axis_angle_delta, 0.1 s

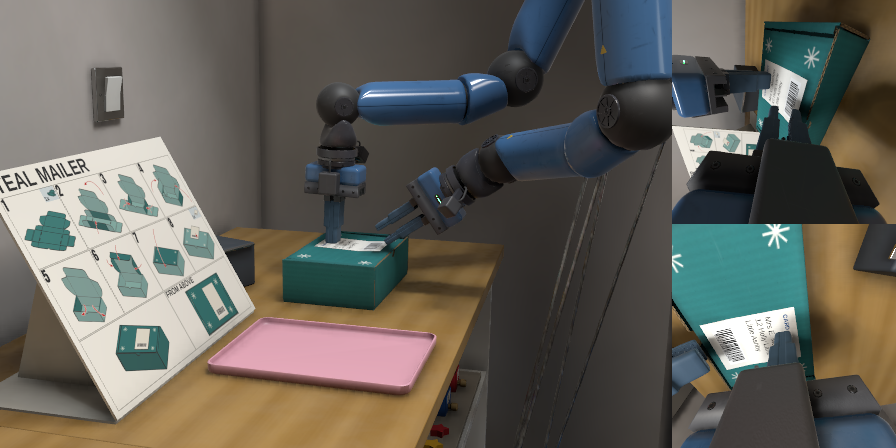R 492 21 82, 4 0 -100, 100 -3 4, 0. L 390 40 101, 82 -2 -57, -57 1 -82, 16. Camera 84 1412 401, 27 -94 -20, -96 -28 0

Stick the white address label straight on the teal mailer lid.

right position: -0.3 0.0 0.1; rotation: -0.46 0.80 -0.39 0.1; gripper: 0.0
left position: -1.8 2.0 1.6; rotation: -0.09 1.00 0.00 2.6
